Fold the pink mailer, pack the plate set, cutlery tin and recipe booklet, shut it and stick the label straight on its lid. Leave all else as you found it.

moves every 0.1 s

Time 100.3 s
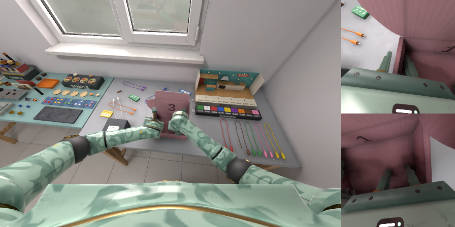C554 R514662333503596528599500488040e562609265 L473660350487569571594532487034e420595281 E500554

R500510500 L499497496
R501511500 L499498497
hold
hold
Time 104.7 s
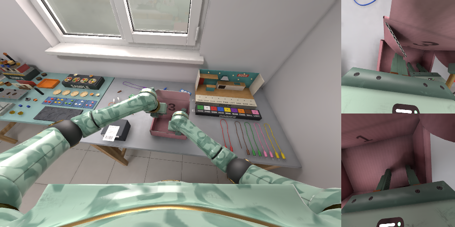C554 R514663333503596528599500489040e562609266 L486638344516593532598490482000e416585290 E500554

L486504457491498515500
L490502474494499510500
hold
hold
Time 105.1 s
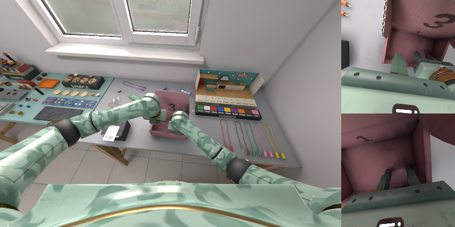C554 R514663333503596528599500489040e562609266 L483639334505596527599500484000e415584290 E500554

hold
hold
hold
R500495498 L482498488499500500500
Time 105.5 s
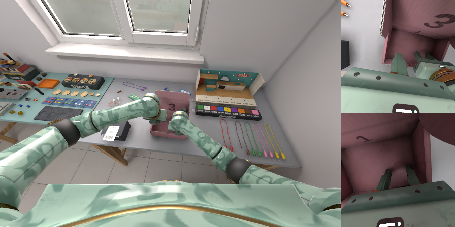C554 R514663333503596528599500489040e562609266 L483639334504596526599500484000e415584290 E500554

R500478495499501500500 L463495477499502500510
R498459492499502500500 L453494479500506500500
R499451487498503500500e488503491 L451494488500511500515
R510454482 L450496496500514500500
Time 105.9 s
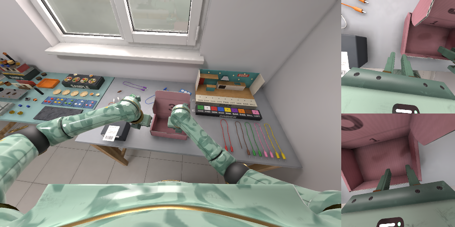C554 R514649329504597526599500486040e559610262 L466636327507596525597500476018e398581281 E500554

R521460477499501501500 L450497502500516500510
R533469474498499503500 L451497502500516501500
R541477474497497506500 L451496502500516501510
R548484477497496508500e520506472 L450496502500516500500
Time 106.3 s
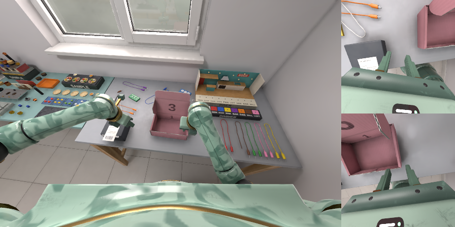C554 R528634318496597523599507488040e560614250 L442635327513597523588500452038e382572271 E500554

R551487480496495510500e524504475 L450496503501516500509
R552488480496494511500e536500481 L450496502501516500500
R553488480495494511500e560494487 L450497502500516501510
R553488479495494511500e580484488 L450497502500517501500
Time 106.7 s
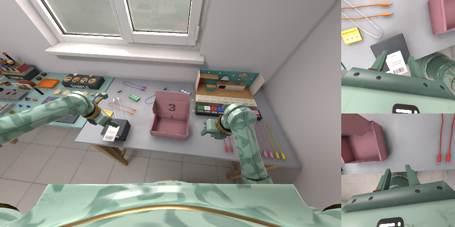C554 R550629310479596516598522495040e576614242 L421633328517597519574500433057e373563261 E500554

R553488479495494511500e581475484 L451496503501517500510
R552488479495494512500 L451496502501516500500
R548487481496495511500 L450496502501516501509
R530491488497497507500 L450497502500517501500
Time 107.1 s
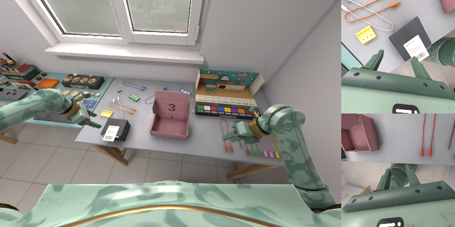C554 R570624302463593509593537501040e603604234 L400632329522597515556500417076e369557255 E500554

R511497496 L450497503500517501510
L449497503501516501500
R500500500 L453497502501515500500
L471498500500510500500
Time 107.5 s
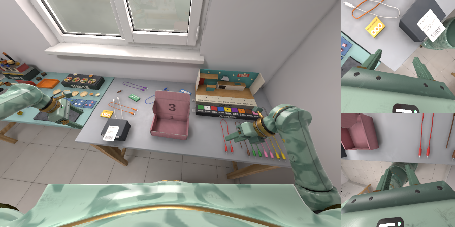C554 R571624302462592508593538501040e606602232 L380630329525596509536500407086e369556255 E500554

L490499500
hold
hold
hold
hold
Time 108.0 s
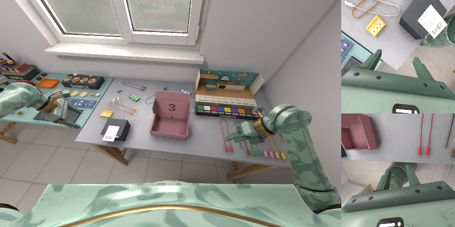C554 R571624302463592508593537501040e606602232 L379630329525596509535500406086e369556255 E500554

L500500499
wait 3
B501500498
B503501491
B505501481
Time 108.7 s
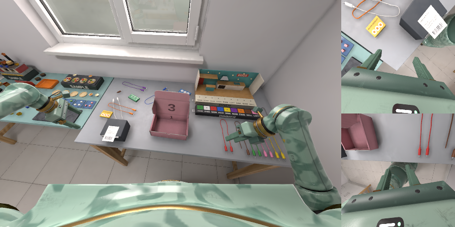C554 R571624302463592508593537501040e606602233 L379630329525597509535500406086e369556255 E500554

B508502470
B511502459
B514503450
B516503442
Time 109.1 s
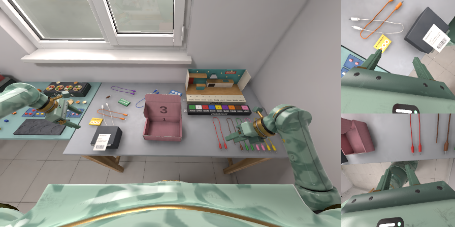C554 R571624302463592508593537501040e606602233 L379630329525596509535500406086e369556255 E500554

B518503435
B519503429
L501499499 B521503424
B522503420
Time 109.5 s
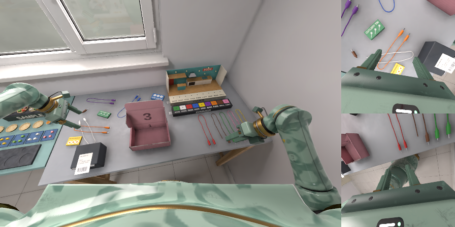C554 R571624302463592508593537501040e606602233 L379630329525596509535500406086e369556255 E500554

B523504418
B523504417
B523504418
B522503419
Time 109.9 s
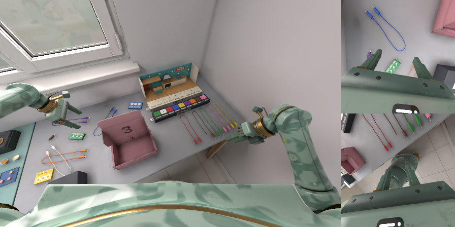C554 R571624302463592508593537501040e606602232 L379630329525596509535500406086e369556255 E500554

B521503423
B520503427
B518503433
B516503440
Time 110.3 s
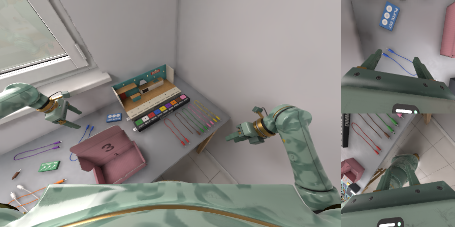C554 R571624301463592508593537501040e606602232 L379630329525597509535500406086e369556255 E500554

B514503448
B512503457
B509502467
B506501478
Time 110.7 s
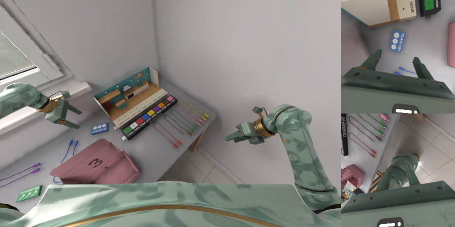C554 R571624301463592508593537501040e606602232 L379630329525597509535499406086e369556255 E500554

B504500488
hold
hold
hold
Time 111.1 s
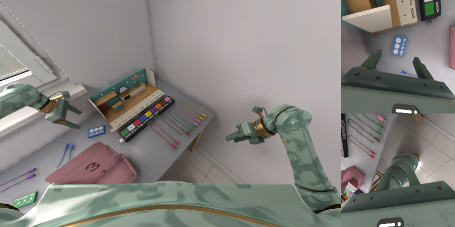C554 R571624302463592508593537501040e606602232 L379630329525597509535500406086e368556255 E500554

hold
hold
hold
L502519499
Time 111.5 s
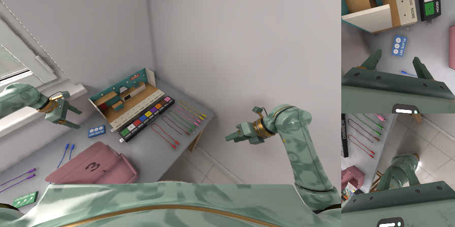C554 R571624302463592508593537501040e606602232 L379630329525597509535500406086e368556255 E500554

L505538499
L507548499
L506544500
L504527499
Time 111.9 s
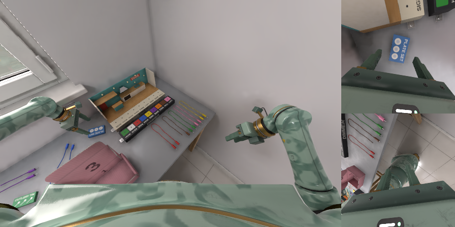C554 R571624302463592508593537501040e606602232 L382648328525596509535499406086e373565258 E500554

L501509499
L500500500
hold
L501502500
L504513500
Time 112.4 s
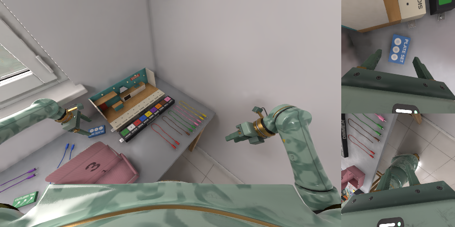C554 R571624302463592508593537501040e606602232 L382651328525596509535500406086e373566259 E500554

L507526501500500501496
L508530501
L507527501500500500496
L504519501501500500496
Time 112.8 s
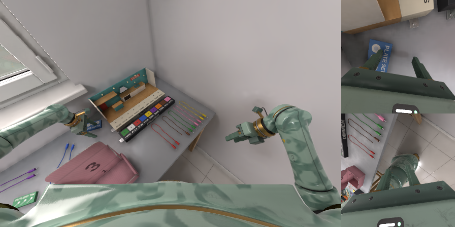C554 R571624302463592508593537501040e606602232 L385660329524597509535500406080e378572261 E500554

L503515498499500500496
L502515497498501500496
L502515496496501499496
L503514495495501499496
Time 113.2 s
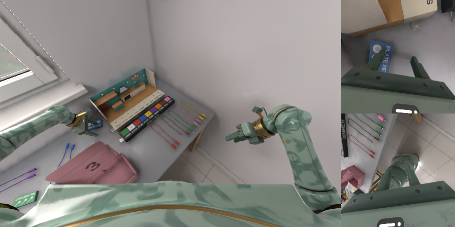C554 R571624302462592508593538501040e605602233 L384661331523596514535505406073e377573262 E500554

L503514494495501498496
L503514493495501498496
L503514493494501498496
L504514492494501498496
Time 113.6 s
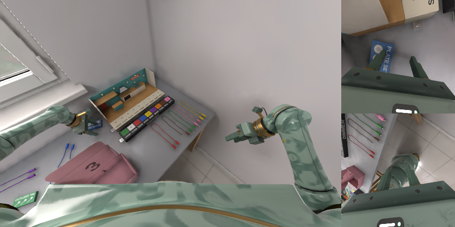C554 R571624302462592508593538501040e605602233 L384661331523596514535506406067e377573261 E500554

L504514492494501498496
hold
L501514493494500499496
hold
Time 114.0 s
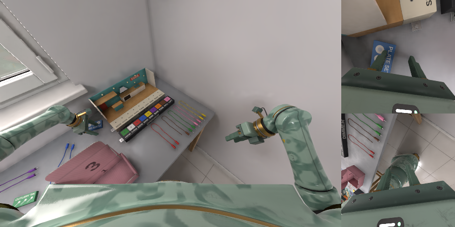C554 R571624302462592508593538501040e605602233 L385661331523596514535505406060e377573262 E500554

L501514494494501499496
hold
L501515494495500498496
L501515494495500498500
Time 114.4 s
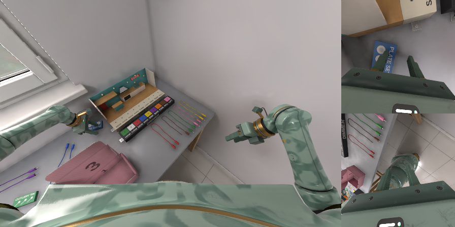C554 R571624302462592508593538501040e605602233 L385661331523596513535505406052e377573262 E500554

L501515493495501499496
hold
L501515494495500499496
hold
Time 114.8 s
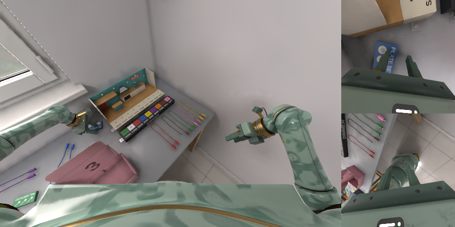C554 R571624302462592508593538501040e605602233 L385661331523596514535505406045e377573262 E500554

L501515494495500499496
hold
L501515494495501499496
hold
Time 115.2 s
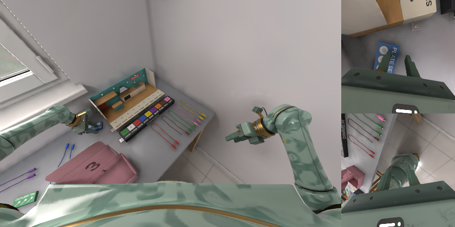C554 R571624302462592508593538501040e605602233 L385661331523596513535505406038e377573262 E500554

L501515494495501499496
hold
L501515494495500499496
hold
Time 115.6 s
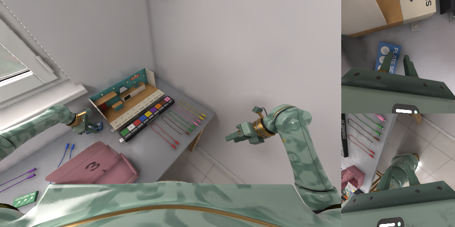C554 R571624302462592508593538501040e605602233 L385661331523596513535504406031e377573262 E500554

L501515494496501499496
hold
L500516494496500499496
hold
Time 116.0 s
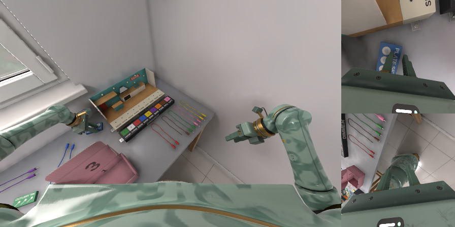C554 R571624302462592508593538501040e605602233 L385661331524596513535504406024e377573262 E500554

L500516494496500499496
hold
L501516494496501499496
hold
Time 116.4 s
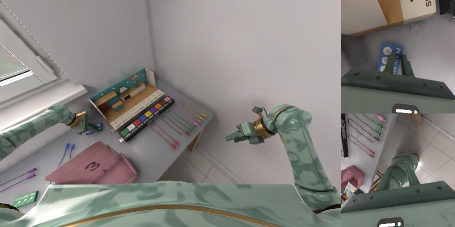C554 R571624302462592508593538501040e605602233 L385661331524596513535504406018e377573262 E500554

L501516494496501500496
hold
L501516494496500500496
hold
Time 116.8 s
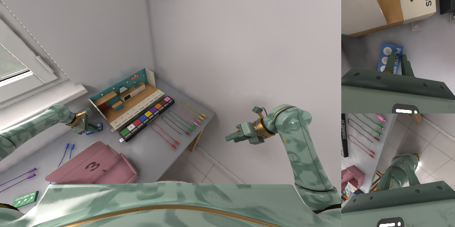C554 R571624302462592508593538501040e605602233 L385661331523596512535503406018e377573262 E500554

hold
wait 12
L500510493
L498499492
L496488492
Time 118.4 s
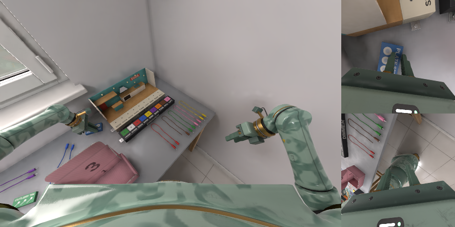C554 R571624301463592508593538501040e606602232 L385660329523597510535501406014e377572261 E500554

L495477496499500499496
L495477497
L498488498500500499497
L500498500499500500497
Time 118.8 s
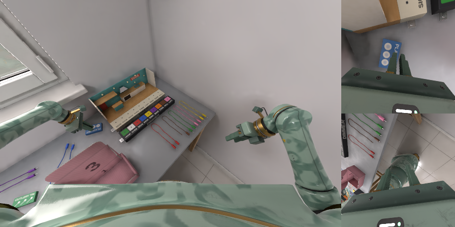C554 R571624302463592508593537501040e606602233 L383653328524597510535501406009e374568259 E500554

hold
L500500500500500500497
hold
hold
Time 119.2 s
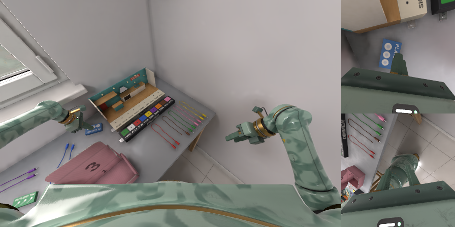C554 R571624302463592508593537501040e606602233 L383653328524597509535500406000e374568259 E500554

hold
L488497508500501500540
L477494514500502500540
L482495511500501500540
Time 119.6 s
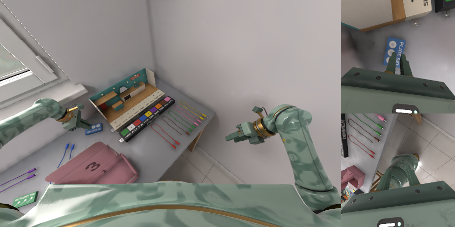C554 R571624302463592508593537501040e606602233 L378652331524597509534500406028e376569262 E500554

L494498504500500500540
L499499500500500500540
L500499500500500500519
L500500500
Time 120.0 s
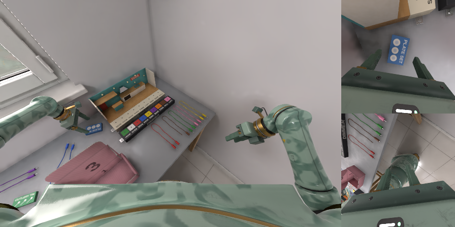C554 R571624302463592508593537501040e606602233 L377651332525597509533500406086e376569263 E500554

hold
hold
hold
L503513501
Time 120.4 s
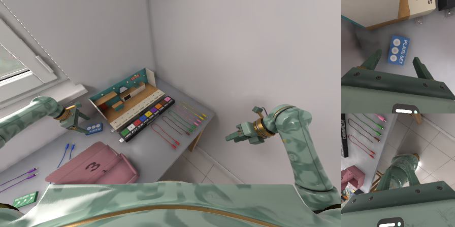C554 R571624302463592508593537501040e606602233 L377651332525597508533500406086e376569263 E500554

L505525502500500500496
L507529502
L505524502500499501496
L499500501500500500496
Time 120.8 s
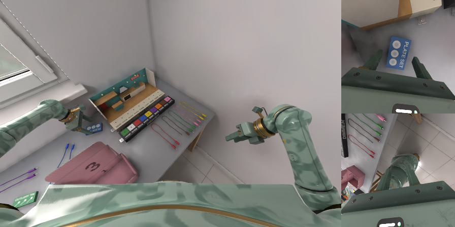C554 R571624302463592508593537501040e606602233 L378657333525597509533500406081e379572265 E500554

L499500501500500500496
L500500501500500500496
L500500501500500500496
hold
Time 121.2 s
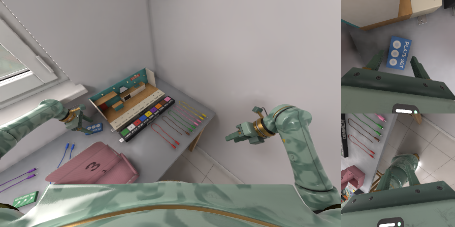C554 R571624302463592508593537501040e606602233 L378657333525597508533500406073e379573266 E500554

L501500501500500502507
R499500501 L504500501499500508500
L506501502499499512503
L507502502500499513500
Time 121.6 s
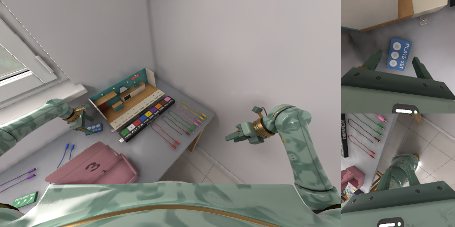C554 R571624302463592508593537501040e606602233 L379658333515599508534502406083e379571265 E500554

L507506502500499511497
L505513501
L502518500500500502496
L500515500
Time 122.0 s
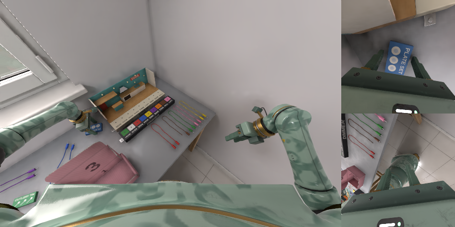C554 R571624302463592508593537501040e606602233 L381663334505600508534505406076e381574266 E500554

L501509500500500500497
hold
L500504501500500500496
hold
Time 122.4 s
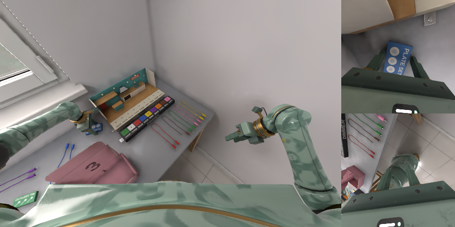C554 R571624302463592508593538501040e605602233 L381664334505600506534504406070e382575268 E500554

L500503502501500500496
hold
L499503503503500501496
hold
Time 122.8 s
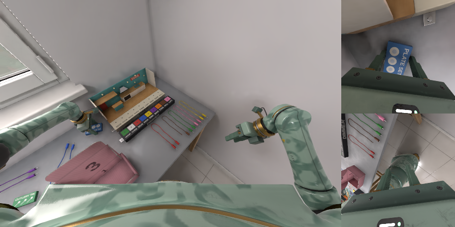C554 R571624302462592508593538501040e605602233 L381664334505600506534504406064e382575268 E500554

L499503503502500500496
hold
L499503504502500500496
hold
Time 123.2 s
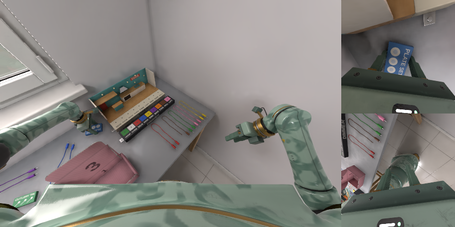C554 R571624302463592508593538501040e605602233 L381664334505600505534503406058e382575268 E500554

L499502504502500500496
hold
L499502503503500501496
hold
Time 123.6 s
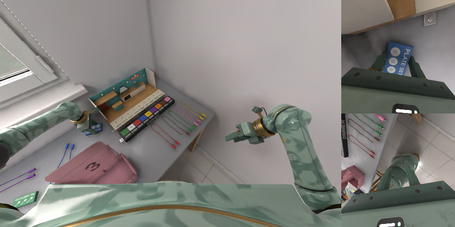C554 R571624302463592508593538501040e605602233 L381664334505600506534504406058e382575268 E500554

L499503503502500500505
L499502503
L498487502
L497465502
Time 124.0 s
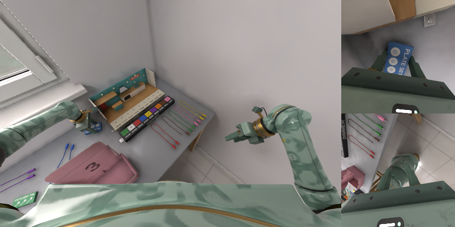C554 R571624302463592508593537501040e606602232 L381661334505600508534505406057e381574266 E500554

L498464499
L500481498
hold
hold
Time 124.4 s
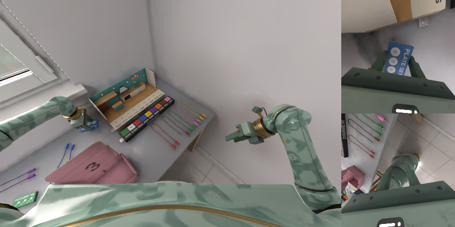C554 R571624302463592508593537501040e606602233 L381653334505600508534506406057e377569264 E500554

L495484488
L491468474
L488461466
L489463465
